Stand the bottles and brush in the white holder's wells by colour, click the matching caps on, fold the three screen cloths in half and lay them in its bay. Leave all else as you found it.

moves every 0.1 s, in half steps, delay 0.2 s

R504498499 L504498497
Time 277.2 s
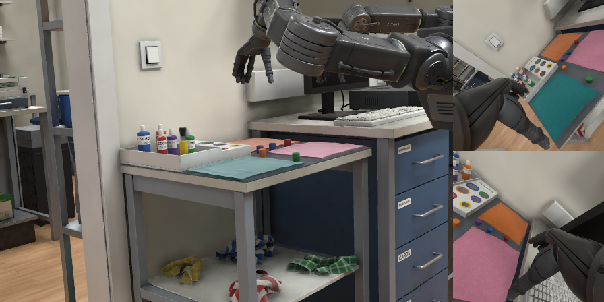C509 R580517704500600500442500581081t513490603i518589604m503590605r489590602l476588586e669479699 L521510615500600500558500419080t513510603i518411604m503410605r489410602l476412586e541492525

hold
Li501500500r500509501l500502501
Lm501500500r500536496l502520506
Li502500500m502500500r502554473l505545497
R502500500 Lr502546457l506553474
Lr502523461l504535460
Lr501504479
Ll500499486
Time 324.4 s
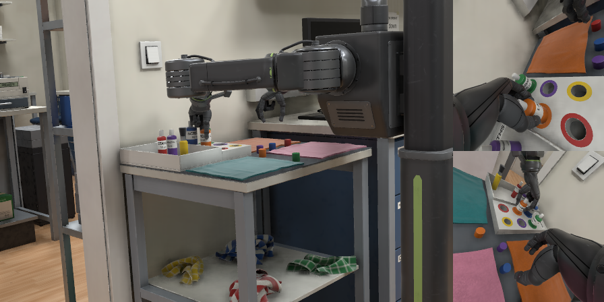C509 R535545713500600500400500505042t513512605i520566606m505567605r491534556l482533550e633495721 L483553692500600500513500401025t514481605i520443605m504443605r492464547l482465543e479507594

Lt500501500i500498500m500498500
Lt500502500i500497500m500498500
Lt500507500i500493500m500493500r500501502l500501502
Li500493500m501493500r500501503l500501503
Lt499505500r500502506l500502505
Lr500500504l500500503
Lr500500503l500500503
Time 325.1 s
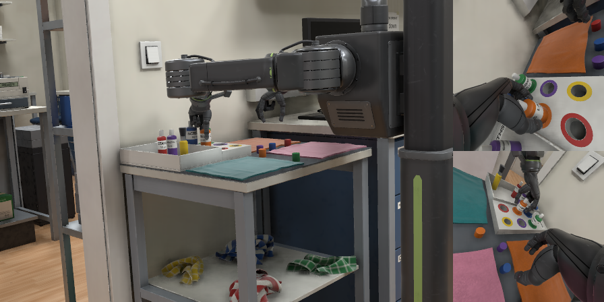C509 R535545713500600500400500505042t513512605i520566606m505567605r491534556l482533550e633495721 L483553692500600500513500401042t513488605i519434605m505434605r492465550l482466545e479507594

Lr500500502
Lr500501503l501501503
Ll501501502
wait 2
L502492498
L502484498
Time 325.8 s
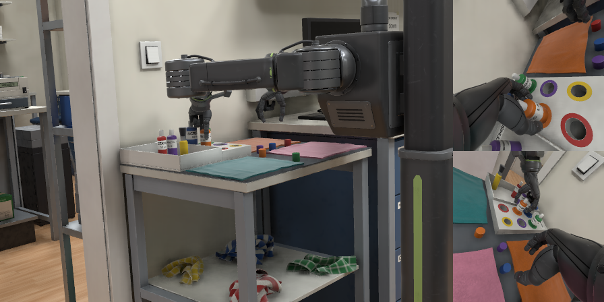C509 R535545713500600500400500505042t513512605i520566606m505567605r491534556l482533550e633495721 L483553692500600500513500401043t513489605i520433605m505433605r492466555l482467550e479507594

L502468498
L500454498
L500438498
L499428496
L491426494
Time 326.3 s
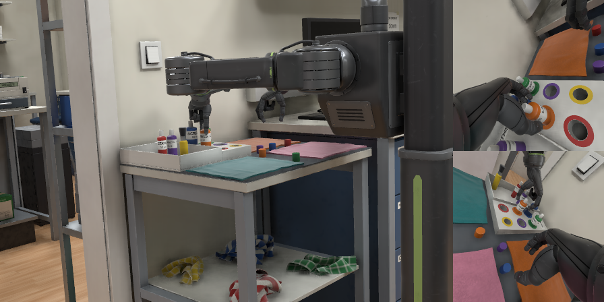C509 R535545713500600500400500505042t513512605i520566606m505567605r491534556l482533550e633495721 L483547692500600500513500401043t513489605i520433605m505433605r492466555l482467550e479504594

L478430490500498500500t500499500
L457452486500496500500
L437472481502494500500e496488491
L427490477500492500500
L420496476500492500500t500498500i500501500
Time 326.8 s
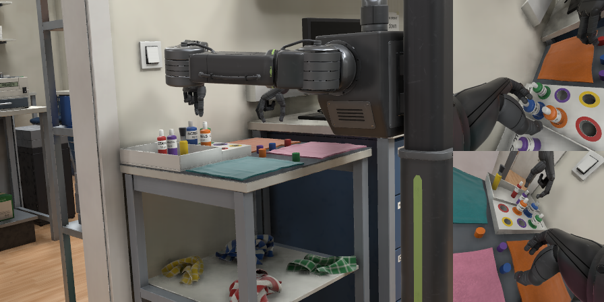C509 R535545713500600500400500505042t513512605i520566606m505567605r491534556l482533550e633495721 L477535691500600500514500401043t513488605i520433605m505433605r492466555l482467550e479499593

L420500476500492500500t500499500
L422504476500492502500
L437522479
L454544484500496502500
L474562491
